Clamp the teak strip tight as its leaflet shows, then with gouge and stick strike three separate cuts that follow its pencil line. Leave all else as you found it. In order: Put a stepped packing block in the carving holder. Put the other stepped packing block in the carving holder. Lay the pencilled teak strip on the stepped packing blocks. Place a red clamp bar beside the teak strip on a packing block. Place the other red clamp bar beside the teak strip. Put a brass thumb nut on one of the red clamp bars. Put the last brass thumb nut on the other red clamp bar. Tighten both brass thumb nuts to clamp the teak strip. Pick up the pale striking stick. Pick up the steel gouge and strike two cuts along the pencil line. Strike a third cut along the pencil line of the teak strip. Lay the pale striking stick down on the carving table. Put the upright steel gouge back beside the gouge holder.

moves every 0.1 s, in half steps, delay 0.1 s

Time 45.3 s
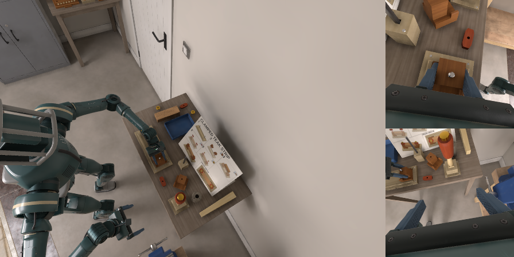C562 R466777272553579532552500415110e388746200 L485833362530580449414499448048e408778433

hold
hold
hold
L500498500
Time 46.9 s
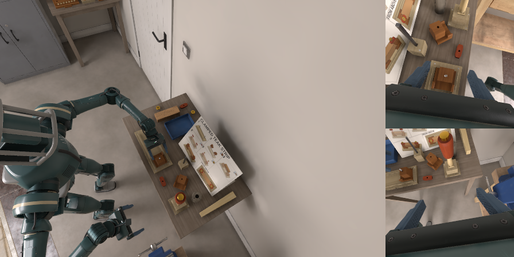C562 R466777272552579532552500415110e388746200 L484802362531581450414500448080e410765437

hold
hold
hold
B501500504
B503502516
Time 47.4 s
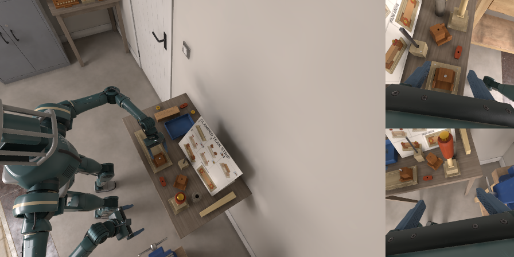C562 R466777273552579533552500415110e388746200 L484801362530581449414500448080e410764437

L502500501 B506504533
B509506548
B511507559
B512508565
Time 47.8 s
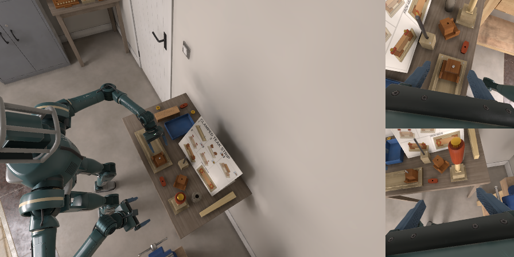C562 R475777288549579538561500421110e408746209 L483801379536581453421500439080e398764447

B512508567
B511508563
B509507553
L500500497 B507505541
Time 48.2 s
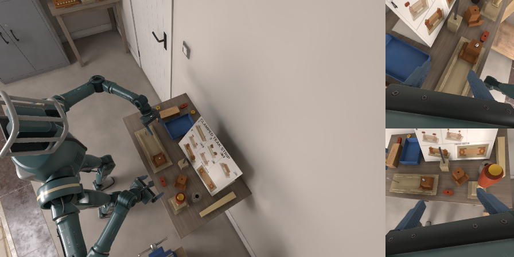C562 R485777318540579547576500435110e434746227 L475801409544581461434500425080e379764458

B505502525
hold
hold
hold
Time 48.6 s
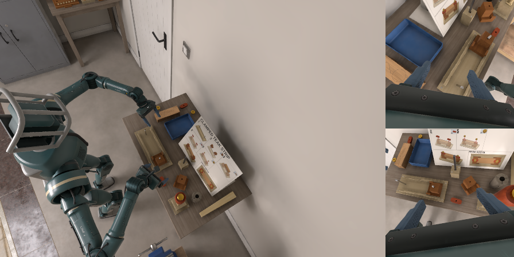C562 R487777328537579549580500439110e439746231 L471801418547581464439500421080e375764460

hold
hold
hold
hold
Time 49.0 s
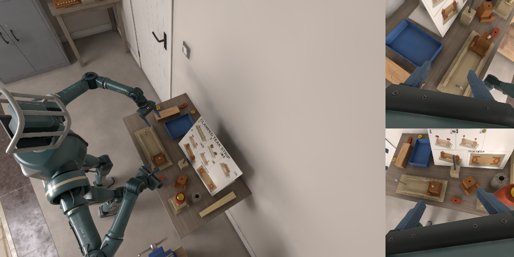C562 R487777327537579549579500439110e439746231 L471801417547581464439500421080e375764460

R504506501500504500500 L492496506500496500500
R509512502501510499493 L479492514500494500500
R513522506501516499500 L462486527500488500500
R520532508501522499491 L448480536499482499500
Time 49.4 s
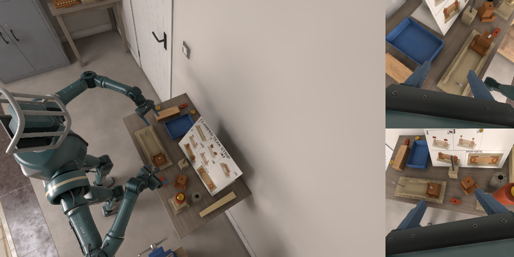C562 R488779328541578547575500434103e441747232 L467799420548581466443500418080e370763463

R527542509501530499500 L434474545499478499500
R532546510503534497493 L422470553499476499500
R532548510503536497500 L418466558500474500500
R532550510501536496493 L418466558500474500500
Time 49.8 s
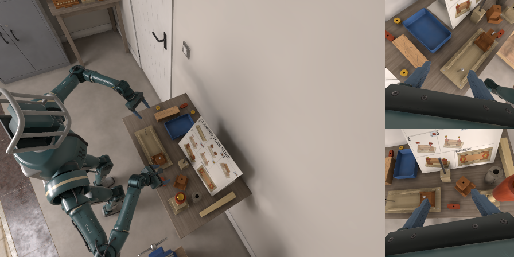C562 R495789330552577537557500418089e447750237 L451793431555580475459500409080e351760470

R533550508501536496500 L419468556500474500500
R532550510503536497493 L418470558497472500500
R532548510503538497500 L416468559497472500500
R530548509500536497496 L418468558500474500500
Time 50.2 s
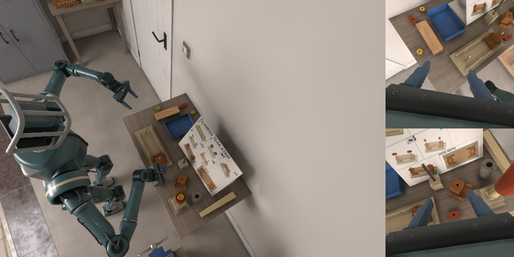C562 R502800332562575522533501406075e455756246 L433786444559579486478500402080e329755471

R530550509500536497500 L416468559500474500500
R530550509500536497500 L415468558500474500500
R530548509500536494500e528530555 L415468558500474500500
R529548507500536494500e525528555 L419468556500474500500
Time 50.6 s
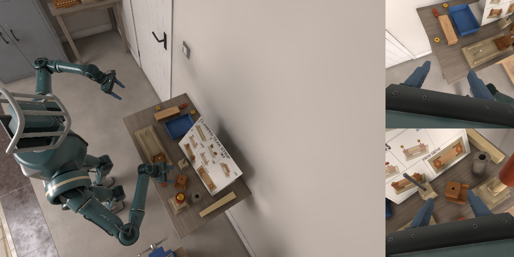C562 R508811334568573504506500400070e462764257 L414778456561579499498500400080e307748466

R529550507500536497500 L429472551500476500500
R527550509500536497500 L441478541500480500500
R523542507500530497500 L457484529500486500500
R520536505500526497500 L473490518500492500500
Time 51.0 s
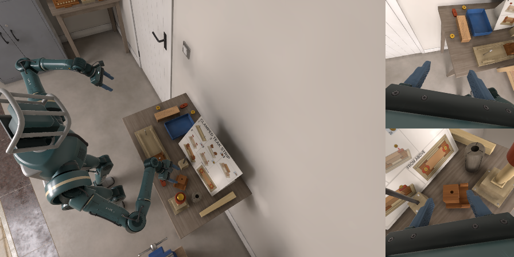C562 R514821336569572486480500402070e465771270 L401773465561579508513500401080e294744458

R516526504499518499500 L486494509
R510516504499512499500
hold
R500502500
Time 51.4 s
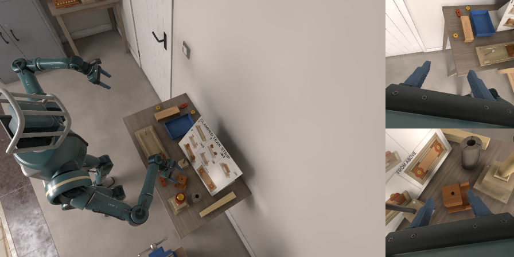C562 R516825337568571479470500405070e466774275 L399772466561579509514500401080e292743457

hold
hold
R504508498
R510518495
R517532494
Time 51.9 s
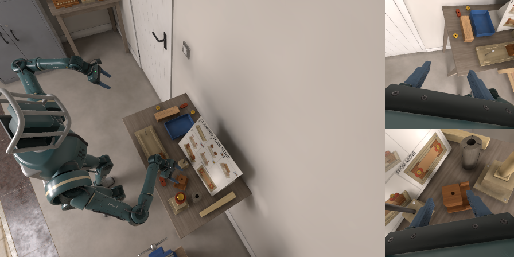C562 R517827336568571479470500405070e466774275 L399772466561579509514500401080e292743457

R524542492
R524542492
R518536492
R513524495
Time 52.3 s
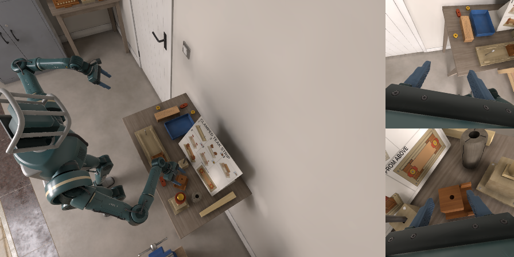C562 R522835335567571479470500404070e465777276 L399772466561579509514500401080e292743457

R508512497
hold
R500502500500502500500
R500500500500502500460
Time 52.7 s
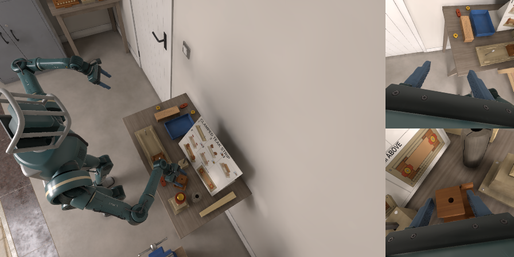C562 R523838334568571479470500404070e465778276 L399772466561579509514500401080e292743457

R500500500500500500460
R500500500500500500460
R500500500500500500460
R500500500500500500460
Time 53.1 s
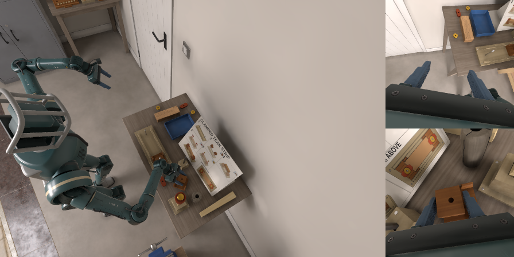C562 R523838334567571478470500405046e465778276 L399772466561579509514500401080e292743457

R500500500500500500490
R500500500500500500490
R500500500500500500490
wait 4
R500494500
R499486501
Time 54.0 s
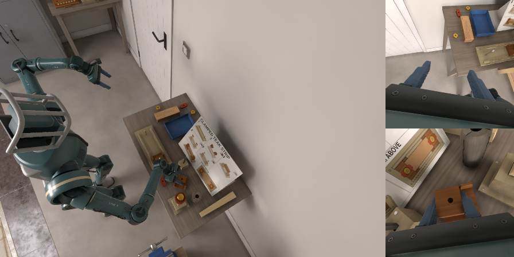C562 R523838334567571478470500405044e465778276 L399772466561579509514500401080e292743457

R496470504500498500500
R491458510500494500500 L500500500
R481442518500490500500
R470432527500486500500e508470488
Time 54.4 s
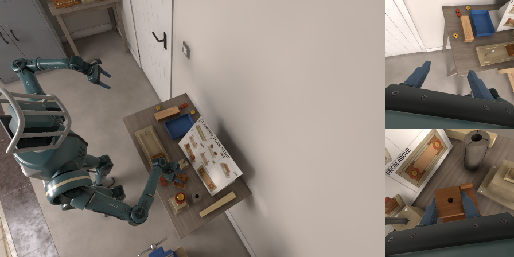C562 R521829336568571481474500403044e466775275 L399772466561579509514500401080e292743457

R461424537500480500500
R454422545500476500500
R448424550500476500500
R443426554500476500500
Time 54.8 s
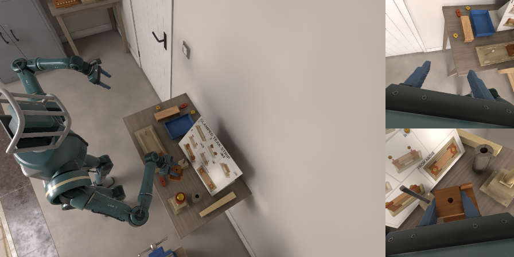C562 R511812345570571493490500400044e468769274 L399772466561579509514500401080e292743457

R439436558500474500500
R433446561500474500500
R428460564500476500500e512490543
R427474568500476500500e512490552
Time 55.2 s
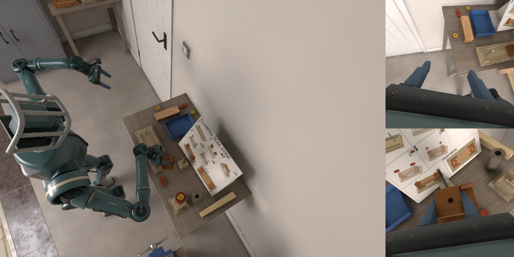C562 R496800359570571507509500400044e470766281 L399772466561579509514500401080e292743457

R421490572500474500500e513482557
R420500573500474500500e513474563
R421510572500474500500e507480569
R420518570500476500500e503494568
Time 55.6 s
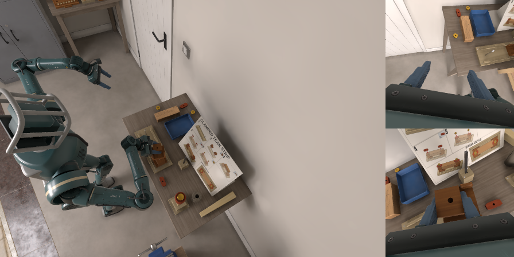C562 R479800375568570520528500404044e472762295 L399772466561579509514500401080e292743457

R421526569500476500500e499490572
R424532566499476501500e495494571
R435530560499478501500
R446528548500480500500
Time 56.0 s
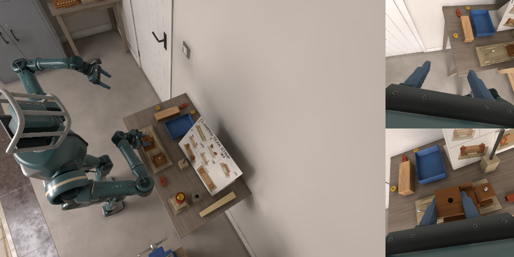C562 R463806389563571531545500411044e471762310 L399772466561579509514500401080e292743457

R462520533500486500500
R474512522501492501500
R488506510
R496502502500498500500
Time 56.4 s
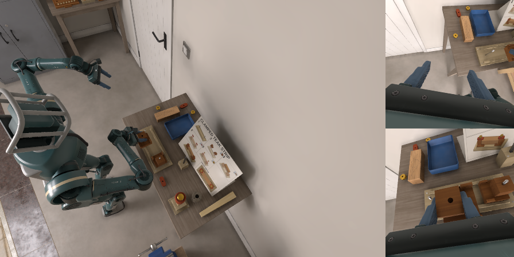C562 R456809394561571536551500414044e469764315 L399772466561579509514500401080e292743457

hold
R500498500
hold
R500500508
R501500517
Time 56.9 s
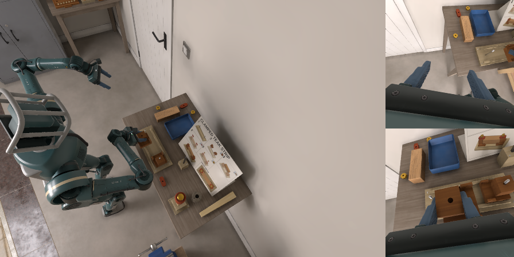C562 R456809394561571536551500414044e469764315 L399772466561579509514500401080e292743457

R501502531
R502502545
R503504557500502500500
R503504562
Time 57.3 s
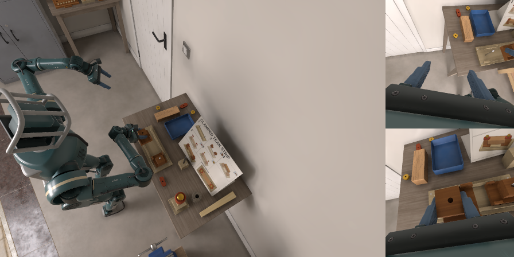C562 R457810402561571536551500414044e467765323 L399772466561579509514500401080e292743457

R501504555
R502504542501500499500
R501508528
R501512514
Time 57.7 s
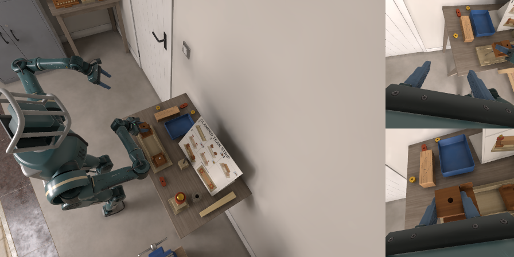C562 R457811413561571535550500413044e463766330 L399772466561579509514500401080e292743457

R500514506
R500514500
R499512499
R499514499
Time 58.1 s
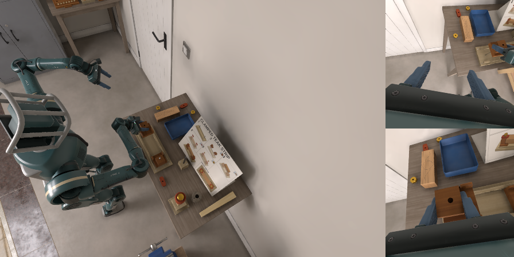C562 R457813415562570536550500414044e462767331 L399772466561579509514500401080e292743457

hold
hold
R500504500
R500494500
R499492501499500501500
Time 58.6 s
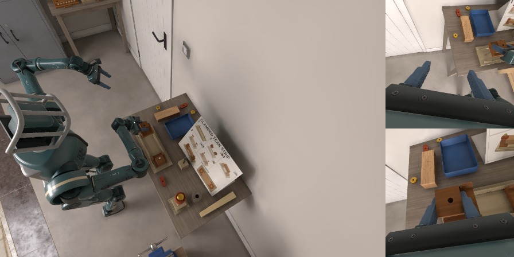C562 R457813415562570536550500414044e462767331 L399773466561579509514500401080e292743457

hold
R499502501
R499510501
R497514500e499502501
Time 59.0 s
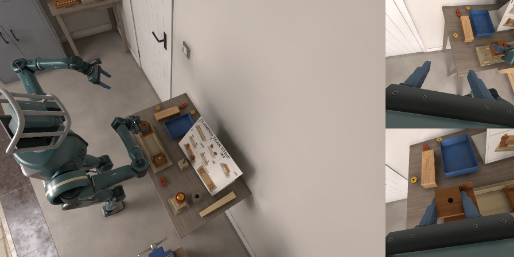C562 R457813415561571535550500414044e462767331 L399772466561579509514500401080e292743457

R499514499e499500501
Le501504501
hold
hold
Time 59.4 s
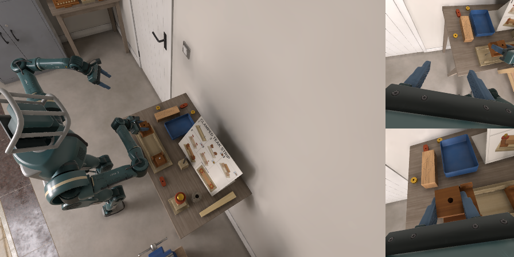C562 R457813415562570536550500413044e462766331 L399772466561579509514500401080e292744457

hold
R500504500
R500494500
R501492496
R504492493
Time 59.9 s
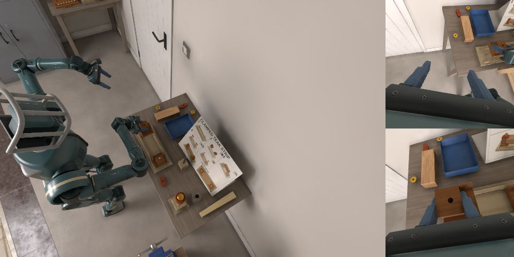C562 R457813415561571535550500414044e463766331 L399773466561579509514500401080e292744457

R503502494
R501510499
R500514500
R500514500
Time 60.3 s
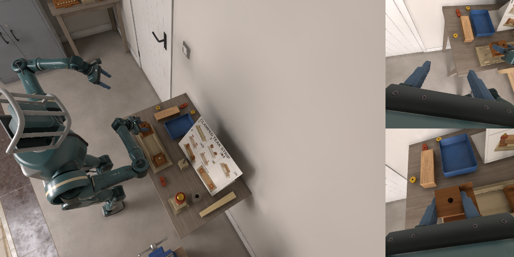C562 R458813414562570536550500414044e463766330 L399772466561579509514500401080e292744457

hold
hold
R500504500
R500494500
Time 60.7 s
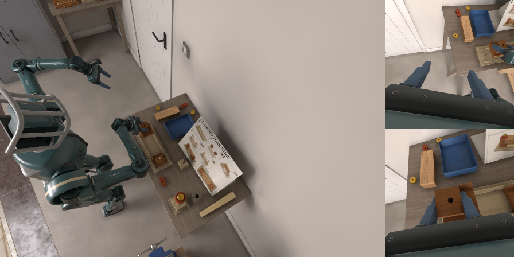C562 R458813414562570536550500414044e463766330 L399772466561579509514500401080e292744457

R500492503
R502494504
R502502504
R500510503
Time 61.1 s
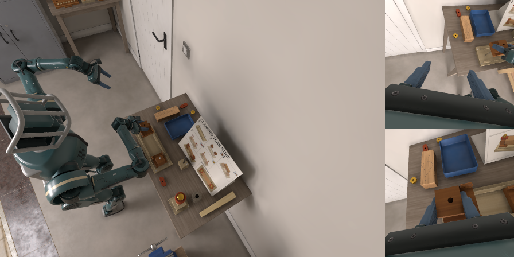C562 R458813415561571535550500414044e463766331 L399772466561579509514500401080e292744457

R499514501
R499514499
hold
hold
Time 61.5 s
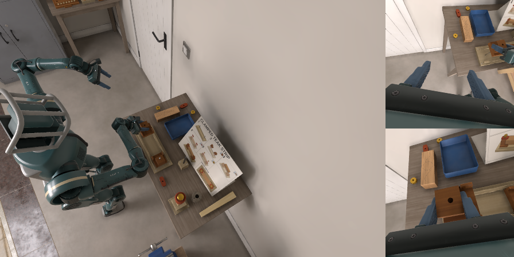C562 R458813415562570536550500414044e462767331 L399772466561579509514500401080e292744457

R499504499
R499494499
R497490497
R496492496
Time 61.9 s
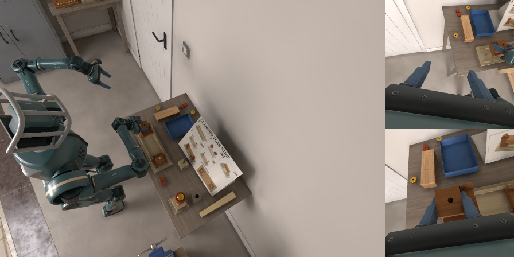C562 R458812415561571535550500414044e463766331 L399773466561579509514500401080e292744457

R494504497
R499512499
R500514500
R500512500
